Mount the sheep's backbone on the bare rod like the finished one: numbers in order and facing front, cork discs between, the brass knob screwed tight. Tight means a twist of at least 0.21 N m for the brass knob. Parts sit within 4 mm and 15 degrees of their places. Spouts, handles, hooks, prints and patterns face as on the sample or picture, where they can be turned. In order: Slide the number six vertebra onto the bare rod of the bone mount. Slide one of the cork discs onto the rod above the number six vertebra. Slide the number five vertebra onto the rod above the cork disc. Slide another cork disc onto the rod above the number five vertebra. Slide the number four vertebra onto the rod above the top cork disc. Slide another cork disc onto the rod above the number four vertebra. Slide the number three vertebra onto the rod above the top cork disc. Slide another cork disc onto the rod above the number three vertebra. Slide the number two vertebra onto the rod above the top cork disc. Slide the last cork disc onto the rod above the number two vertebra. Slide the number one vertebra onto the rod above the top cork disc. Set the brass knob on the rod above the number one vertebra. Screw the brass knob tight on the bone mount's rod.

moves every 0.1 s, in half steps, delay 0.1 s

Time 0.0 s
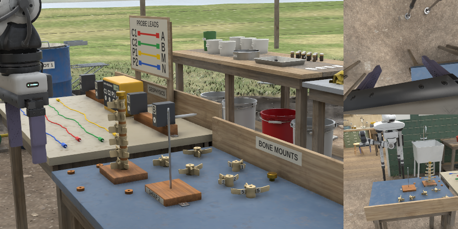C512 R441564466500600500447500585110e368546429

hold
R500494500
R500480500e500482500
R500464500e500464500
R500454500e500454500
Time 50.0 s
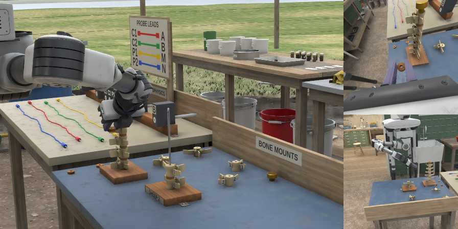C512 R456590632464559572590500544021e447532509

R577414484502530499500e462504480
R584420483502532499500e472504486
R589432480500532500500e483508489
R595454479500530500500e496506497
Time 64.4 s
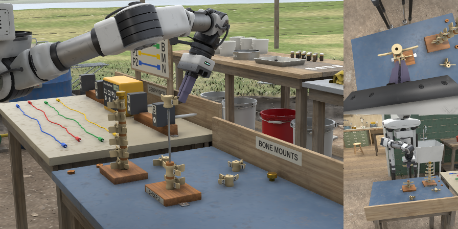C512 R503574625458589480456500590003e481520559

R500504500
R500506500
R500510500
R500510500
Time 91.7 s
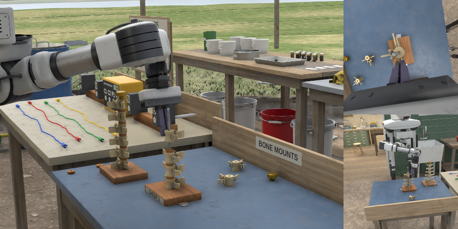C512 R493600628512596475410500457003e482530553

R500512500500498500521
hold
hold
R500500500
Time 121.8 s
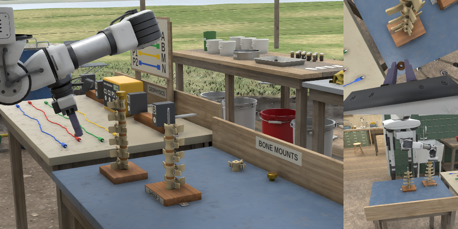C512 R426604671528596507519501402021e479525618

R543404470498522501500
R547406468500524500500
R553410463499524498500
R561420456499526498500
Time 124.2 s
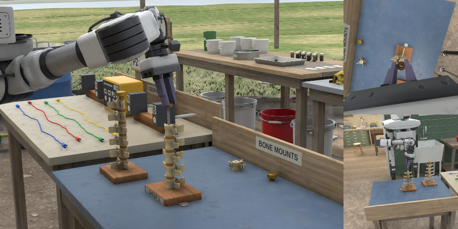C512 R496576620523596483438500421021e474524540

hold
R498502501
R498504501
R500510500
R500516500
R500524500
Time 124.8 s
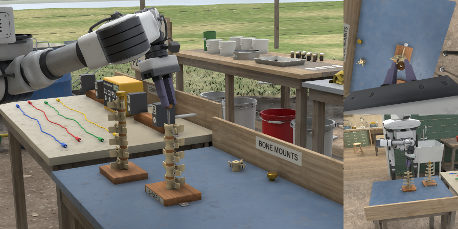C512 R496577620523596483438500421021e475525540

R500532500
R500542500
R500546500e504516498
R500532500
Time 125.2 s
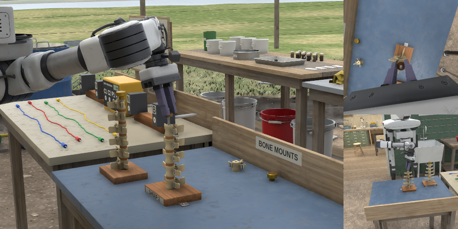C512 R496583620523596483438500422021e476529540

R498516501500502500520
hold
hold
hold
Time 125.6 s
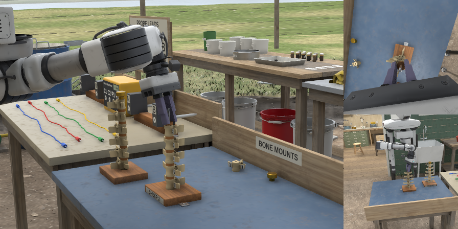C512 R496588620522596482437500422021e476530540

hold
hold
hold
hold
R494494506
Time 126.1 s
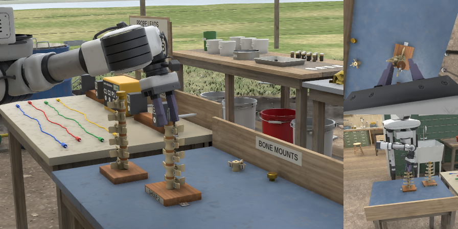C512 R496588620522596482437500422041e476530540

R486486512
R476476522
R470470532
R490478544500498500500
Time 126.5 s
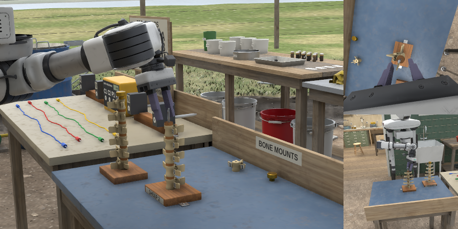C512 R492584624522596482437500422041e477528543

R517496552500498500484
R546514564e525502559
R565526572e527510572
R574530574500498500500e526518574
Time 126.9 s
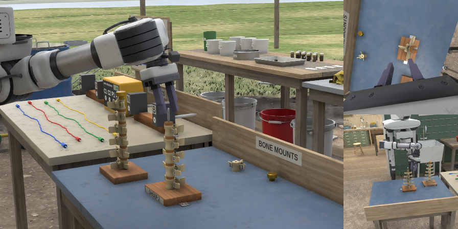C512 R498584636522596482438500422039e482527554

R575530576e523524574
R576530575502498499500e520524576
R577530577502498499500e515524576
R577532577502498499500e512526582
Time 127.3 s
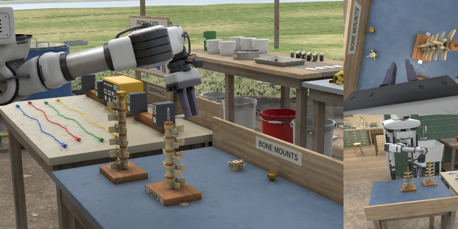C512 R514591652522596483439500421025e487532570

R575532578502498499500e507526585
R575530576502496499500e502526589
R575530576e496528595
R570538567e492532591
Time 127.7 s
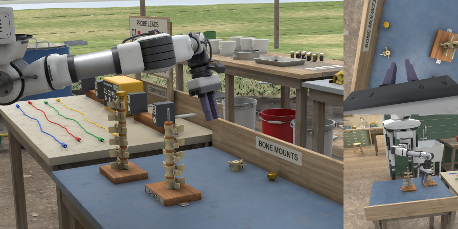C512 R530597668522596484440500420025e489537589

R559546559e487534582
R540548537
R522544520
R510534506502498499500
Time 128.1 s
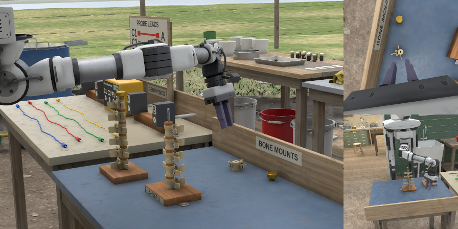C512 R540607679522596484441500420025e487544607

R503520501
hold
R500502500
hold
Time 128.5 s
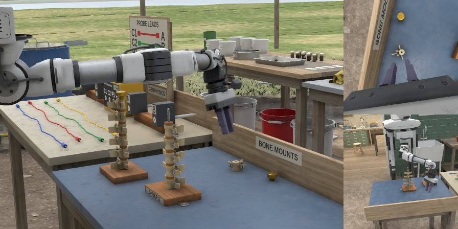C512 R541611679522596485441501419025e487547608

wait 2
Re497476504
Re496460509
Re493454513
Re491456514
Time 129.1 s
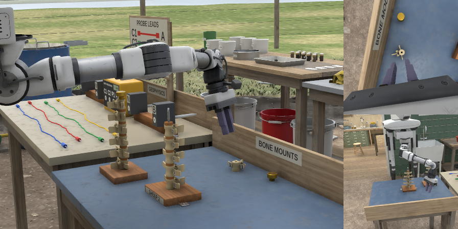C512 R541611679522596484441501419025e486543608

Re491462514
Re490464515
Re489466517
R500498500
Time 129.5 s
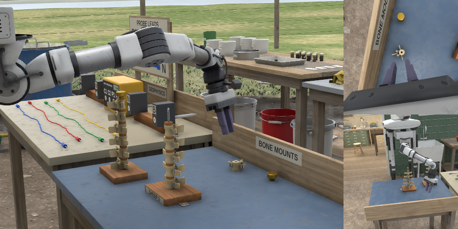C512 R541611679522596484441501419025e484534611

hold
hold
R500514500
R500528500
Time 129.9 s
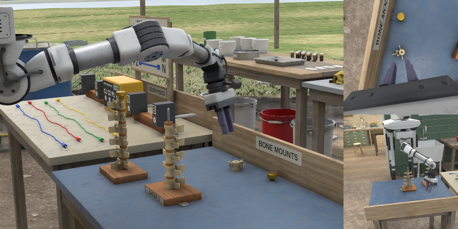C512 R541611679522596485441501419025e483532612

R500550500
R500564500
R500564500
R500550500
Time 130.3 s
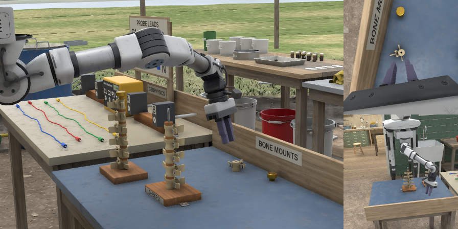C512 R541620679522596484441500419025e484538613

R500532500
R500516500e498504505
R500506500
hold
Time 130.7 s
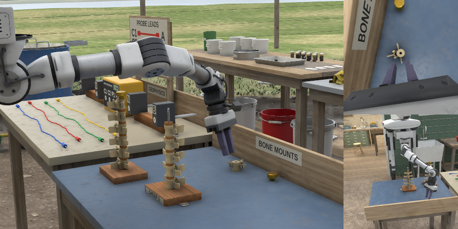C512 R541628679522596484441500419025e484542614

hold
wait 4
R500508500
R500516500
R500528500498502501500
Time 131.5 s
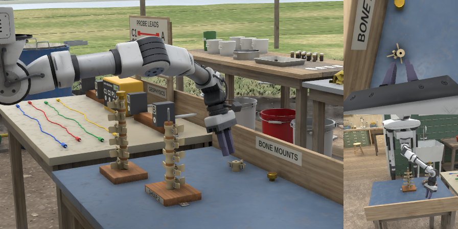C512 R541629679522596485441501419025e484542615

R500536500
R498538501
R500530500
R500518500
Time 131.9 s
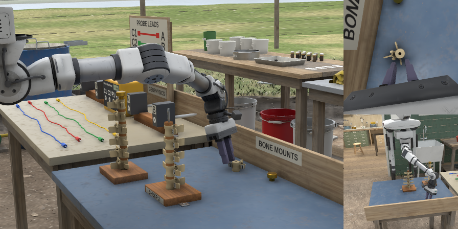C512 R541636679522596484441500420025e484547616

R502508499
hold
R500502500
R500500500500500500476
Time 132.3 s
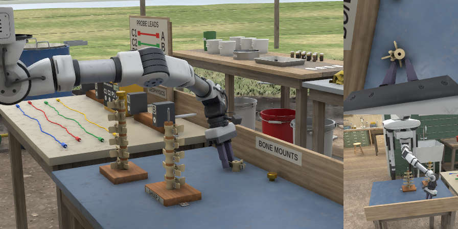C512 R541638679522596484441500420025e484549617

hold
hold
hold
hold
hold
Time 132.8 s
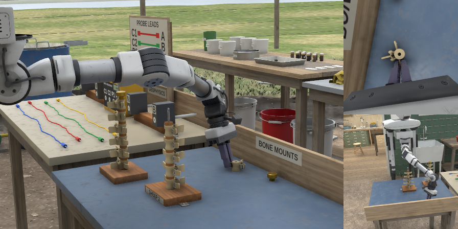C512 R541638679522596484441500420004e484549617

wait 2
R500490500
R499476498e501478497
R495452496499502498500e501458488
R487430489500504500500e504444473
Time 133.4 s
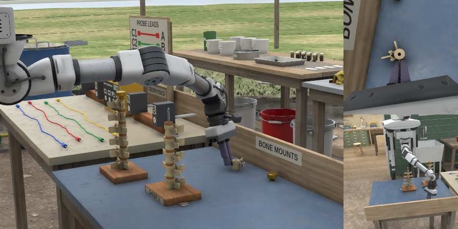C512 R541636679522596484441500420003e484547616

R477416474500508500500e506430456
R465414460500512500500e505422445
R457416453501514502500e505430436
R453416450499516503500e503446430
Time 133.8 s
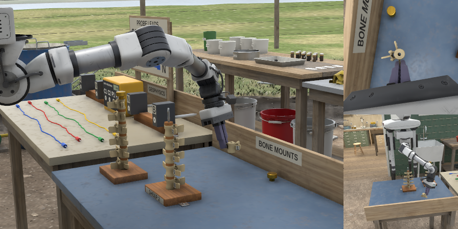C512 R536619674522596483436501423003e485533608

R455416449498516501500e504462427
R456418451498514501500e503472428
R456418451498514501500e503486428
R454418452499516503500e500492432
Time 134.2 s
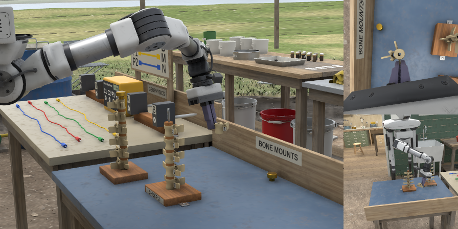C512 R527601663520596480428501430003e485523592

R455418449501516502500e499494435
R455418449500516500500e491480441
R453420446498516501500e482462446
R447424444498516501500e476454447
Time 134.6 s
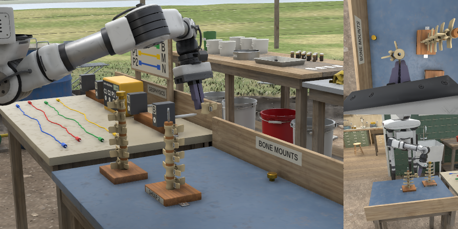C512 R517584653517596479421501439003e484520577

R445436439499516503500e475462441
R440450435499516503500e483490434
R439468433498516501500e487504432
R443488435500514500500e481500435
